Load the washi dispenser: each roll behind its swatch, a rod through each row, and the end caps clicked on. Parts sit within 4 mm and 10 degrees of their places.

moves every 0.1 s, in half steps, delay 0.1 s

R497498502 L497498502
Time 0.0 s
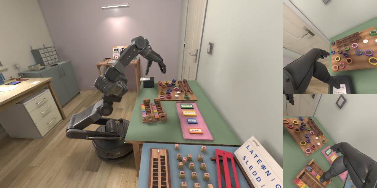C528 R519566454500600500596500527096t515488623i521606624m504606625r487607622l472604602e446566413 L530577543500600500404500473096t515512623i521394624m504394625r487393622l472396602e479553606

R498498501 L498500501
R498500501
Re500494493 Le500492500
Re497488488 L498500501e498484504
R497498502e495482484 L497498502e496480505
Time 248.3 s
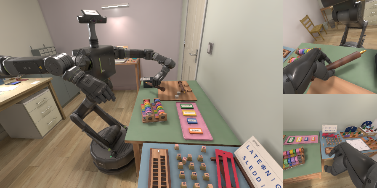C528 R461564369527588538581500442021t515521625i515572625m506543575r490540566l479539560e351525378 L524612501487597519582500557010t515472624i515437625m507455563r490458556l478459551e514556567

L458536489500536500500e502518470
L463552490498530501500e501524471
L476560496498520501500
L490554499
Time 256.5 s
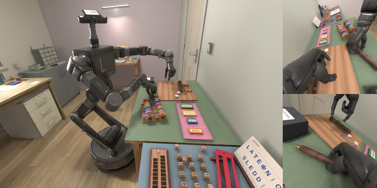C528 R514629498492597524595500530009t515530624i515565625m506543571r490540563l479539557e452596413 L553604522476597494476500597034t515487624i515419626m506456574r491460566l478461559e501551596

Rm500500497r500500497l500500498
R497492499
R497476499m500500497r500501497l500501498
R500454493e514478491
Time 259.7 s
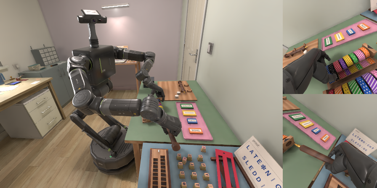C528 R530617366498598518600500507009t517531624i515565625m507545562r490543556l478542551e432572376 L524620449501598479400500493034t515487624i515419626m506456574r491460566l478461559e514560535

R497504518t500511497 L499514503e498508497
hold
hold
hold
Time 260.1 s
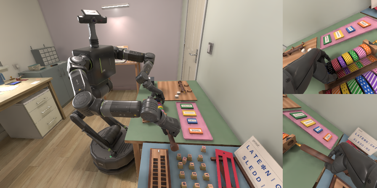C528 R530620369499599517600500507009t517531624i515565625m507545562r490543556l478542551e431574376 L524624449502598479400500493034t515487624i515419626m506456574r490460566l478461559e514561534

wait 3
R499494506 L500498504
R500494507 L502498506
hold
hold
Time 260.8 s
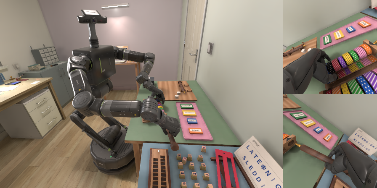C528 R530620369499599517600500507009t516531624i515565625m507545562r490543556l478542551e431573376 L525624450502598479400500493034t515487624i515419626m506456574r490460566l478461559e514561534

hold
R497500511503496501500t499510497i501489497 Lt500495500i500504500
R497502521503492501500 Lt500494500i500505500
R496504528503494501500 Lt500494500i500505500
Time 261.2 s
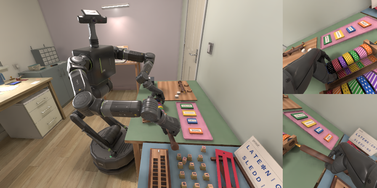C528 R530620370498598518600500508009t516531624i515565625m507545562r490543556l478542551e431574376 L525624450502598479400500493031t515485624i515421626m506456574r490460566l478461559e514561535

R495502529 Lt500496500i500506500
R495502529503500501500 Lt500496500i500506500
R496500528 Lt500501500i500503500
R498500530 Lt500496499i500505499r500500499
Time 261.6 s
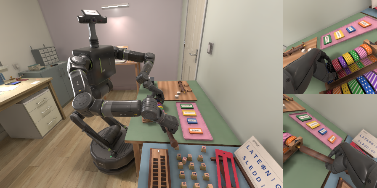C528 R529621376497598520599501510009t515531624i515565625m507545562r490543556l478542551e430575376 L525624450502598479400500493025t515481625i515426626m506456574r491460566l478461559e514561535

R498500530502500499500 Lt501492499i501509498m500500497r500500497l501499498
R496500528e496500498 Lt501487498i501511498
R497500525 Lm500500497r500500497l501500497
Lt501487498i501512498m500500497r499500497l500500498
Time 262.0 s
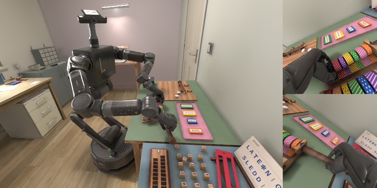C528 R529622381498598521599500510009t515531624i515565625m507545562r490543556l478542551e429576376 L525624450502598479400500493024t515481624i515427625m506456572r491459564l479460557e514561534

R498498508 Lm500500497l500500498
Lm500500497r500500497l500500498
hold
Lm500500497r500499497l500499498
hold
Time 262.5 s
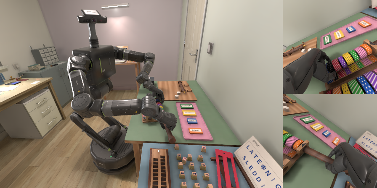C528 R529622382498598521599500510009t515531624i515565625m507545562r490543556l478542551e428576376 L525624450502598479400500493024t515480624i515428626m506456567r490459559l479460554e514561534

Lm500500497r500499498l500499498
R498498508
R497498518503500501500 Lm500499498r500499498l500499498
R497502533
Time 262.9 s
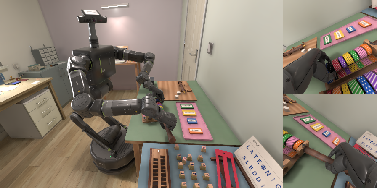C528 R529622383498598521599500510009t515531624i515565625m507545562r490543556l478542551e428576376 L525624450502598479400500493024t515480624i515428626m506456564r490459557l478459552e514561534

R495504545506498501500
R494506551506498501500
R495502553506500501500
R495500553504500500500
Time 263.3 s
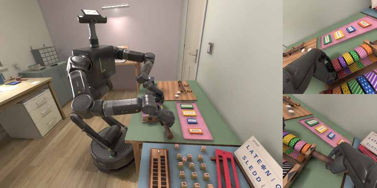C528 R528624393497597525599500511009t515531624i515565625m507545562r490543556l478542551e428578376 L525624450502598479400500493024t515480624i515428626m506455563r490458556l478458551e514561534

R495500555504500500500
R493500549504500500500
R495498541
R497496525
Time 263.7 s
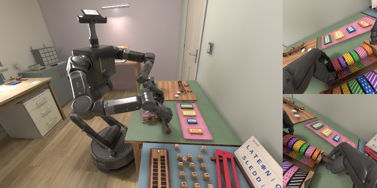C528 R527624402497596528599500511009t515531624i515565625m507545562r490543556l478542551e427580377 L525624450502598479400500493024t515480624i515428626m506455563r490458556l478458551e514561534

hold
hold
hold
hold
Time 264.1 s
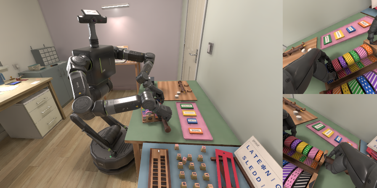C528 R527624404497596528599500511009t515531624i515565625m507545562r490543556l478542551e427581377 L525624450502598479400500493024t515480624i515428626m506455563r490458556l478458551e514561534

R499498503t500507498i501491497
Rt500502499i500497499
Rt500499500i500501500
Rt500499500i500502500
Rt500499500i500502500
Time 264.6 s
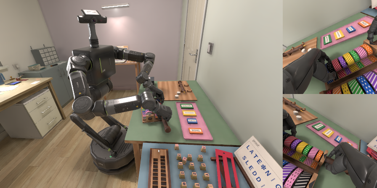C528 R527624404497596528599500511012t515529624i515567625m507545562r490543556l478542551e427581377 L525624450502598479400500493024t515480624i515428626m506455563r490458556l478458551e514561534

Rt500498500i500502500
Rt500497500i500503500
Rt500497500m500499502r500499501l500499501
Rt500497500m500499505r500500503l501498503 Lt500488498m500500499r499499500
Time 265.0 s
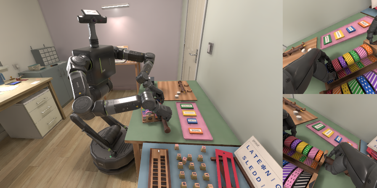C528 R527624404497596528599500511015t515527624i515570625m507545562r490543556l478542551e427581377 L525624450502598479400500493024t515480624i515428626m506455563r490458556l478458551e514561534

Rm500498507r500499504l501497504
Rt500498500m500499507r500498507l500499504
Rm500500506l500499503
R498494501m500501504r500499505
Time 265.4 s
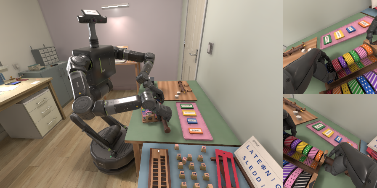C528 R527624404497596528599500511017t515524624i515571625m507543570r490541562l478540555e427581377 L525624450502598479400500493024t514480624i515428626m506455562r490457556l478458551e514561534

R500486496i500499500m500500502r500500502l501500502 L497498502
R500474486m500500502r500500502
R499462465l500500502
R496458446l500500502
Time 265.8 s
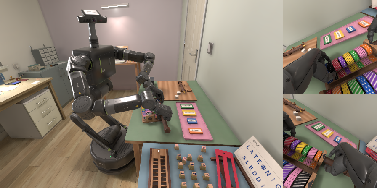C528 R527622403497596528599500511018t515524624i515570625m507543573r490540565l479539557e427580377 L524624450502598479400500493024t514480624i515428626m506455562r490457556l478458551e514561534

R490470424498502501500
R487486411498504501500e488478484
R485494405497504499500
R486500410497504499500
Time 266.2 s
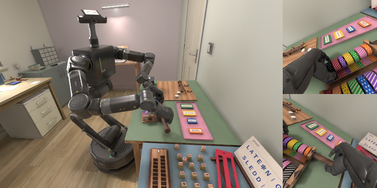C528 R526617388497596527600500509018t515524624i515570625m507543574r490540566l479539559e426575374 L524624450502598479400500493024t514480624i515428626m506455562r490457556l478458551e514561534

R488518436
R491536468
R496542493
R498532504
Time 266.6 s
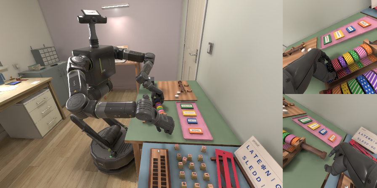C528 R523622374498596527600500508018t515524624i515570625m507543574r490540566l479539559e425576374 L524624450502598479400500493024t514480624i515428626m506455562r490457556l478458551e514561534

R498518515
R498504523
R499492532
R496490538
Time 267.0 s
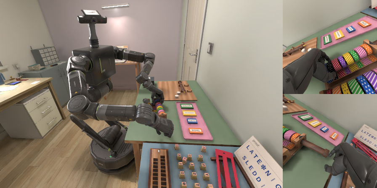C528 R523625376498596526600500508018t515524624i515570625m507543574r490540566l479539559e424577374 L524624450502598479400500493024t514480624i515428626m506455562r490457556l478458551e514561534

R495492545
R495494548
R495494553
R495496553 L499496503
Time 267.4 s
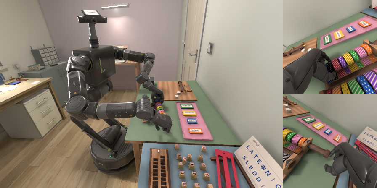C528 R523624384498597526600500508018t515524624i515570625m507543574r490540566l479539559e422578374 L524624450502598479400500493024t514480624i515428626m506455562r490457556l478458551e514561534

R495498553 L499494503
R496498550
R495496541
R498496530 L499496503
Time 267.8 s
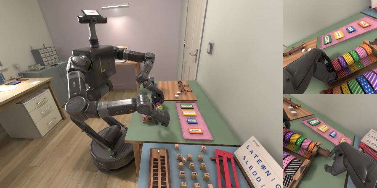C528 R522624394498597526600500507018t515524624i515570625m507543574r490540566l479539559e421579374 L524624450502598479400500493024t514480624i515428626m506455562r490457556l478458551e514561534

R499498517e502494499
R499498510e502494499 L499494503
R498496504
R499496506
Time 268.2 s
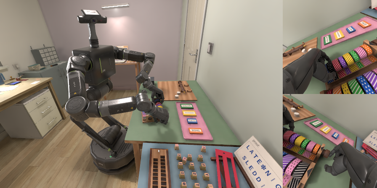C528 R522624398498597526600500508018t515524624i515570625m507543574r490540566l479539559e421579374 L524623450502598479400500493024t514480624i515428626m506455562r490457556l478458551e514561535

R499496506 L498496501
R499496506
R499498506 L499494503
R499498506
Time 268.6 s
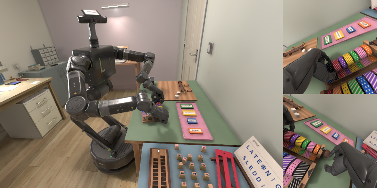C528 R522624399498596526600500508018t515524624i515570625m507543574r490540566l479539559e421579374 L524623450502598479400500493024t514480624i515428626m506455562r490457556l478458551e514561534

hold
hold
hold
R498496508 L498500504
R499496513 L498504504
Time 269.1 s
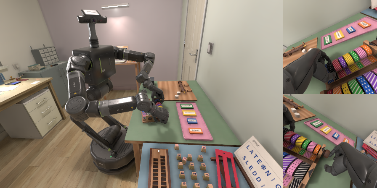C528 R522624399498596526600500508018t515524624i515570625m507543574r490540566l479539559e421579374 L524623450502598479400500493024t514481624i515428626m506455562r490457556l478458551e514561535

R498498515 L498506504
R499498513 L499502503
R498498508
hold
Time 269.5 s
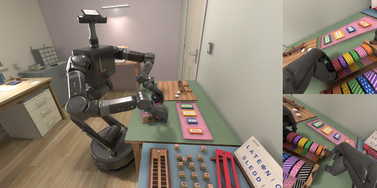C528 R522624401498597526600500508018t515524624i515570625m507543574r490540566l479539559e421579374 L524624450502598479400500493024t515481624i515428626m506455562r490457556l478458551e514561535

hold
Lt500490498i501509498
Lt500497500i500503500
Lt500501500i500499500
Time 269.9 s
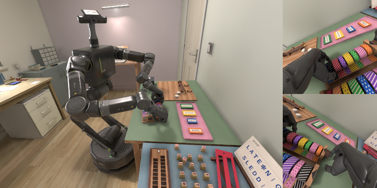C528 R522624402498596526600500508018t515524624i515570625m507543574r490540566l479539559e421579374 L524624450502598479400500493024t514481624i515427626m506455562r490457556l478458551e514561535

Lt500501500i500499500
Lt500502500i500498500
Ri501500500 Lt500502500i500498500
Lt500506500i500494500m500500502r500501501l500501501
Lt500505500i500494500m500501506r500502504
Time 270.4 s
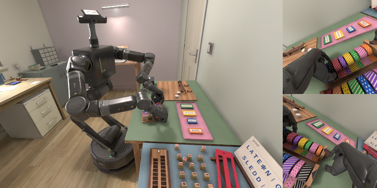C528 R522624402498596526600500507018t515524624i515570625m507543574r490540566l479539559e421579374 L524624450502598479400500493030t514484625i515423626m506455563r490457556l478458551e514561535

Lt500503500m500502507r500501503l501502505
Lm500501507r500501507l501501503
Lm500500506l501501503
Ll501501504
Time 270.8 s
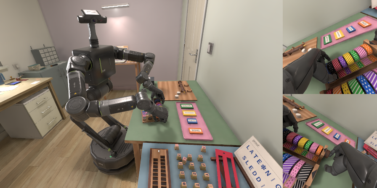C528 R522624402498596526600500507018t515524624i515570625m507543574r490540566l479539559e421579374 L524624450502598479400500493034t514488624i515419626m506457572r490460563l478460555e514561535

Ri500499500 L498496501r500500502
L499482503m500500501r500500502l500500503
L502464506
L514442519
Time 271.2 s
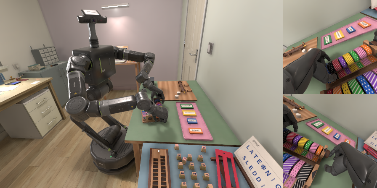C528 R522624402498596526600500507018t515524624i515570625m507543574r490540566l479539559e421579374 L524622450502598479400500493035t514488624i515419626m506457574r490460566l479461559e514561535

L529434538500502500500e513456544
L549448563498504501500e513460572
L566474582498506501500e506474593
L574490591498506501500e499488600
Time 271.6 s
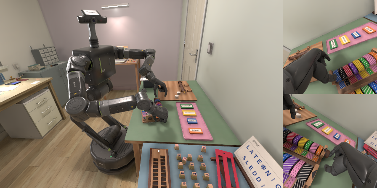C528 R522624402498596526600500507018t515524624i515570625m507543574r490540566l479539559e421579374 L534611461501598479400500495035t514488624i515419626m506457574r490460566l478461559e516553549

L575494592497506499500e493490601
L575496592e488494593
L574496591497504499500e483492586
L574496591498506501500e480490581
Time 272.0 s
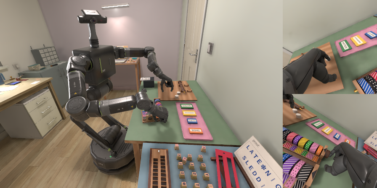C528 R522624402498596526600500507018t515524624i515570625m507543574r490540566l479539559e421579374 L547611477500597477400500498035t514488624i515419626m506457574r490460566l478461559e515551564

L574496591498506501500e478492573
L574494591497506499500e476492567
L575494592e476494560
L575496592499504498500e476494553
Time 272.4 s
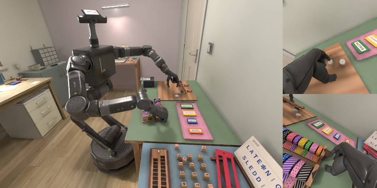C528 R522624402498596526600500507018t515524624i515570625m507543574r490540566l479539559e421579374 L562610495499597476400500503035t514488624i515419626m506457574r490460566l478461559e511549579

L575494590499506498500e479496542
L575494590497506499500e483496532
L573498589497504499500e485498526
L568500585497504499500
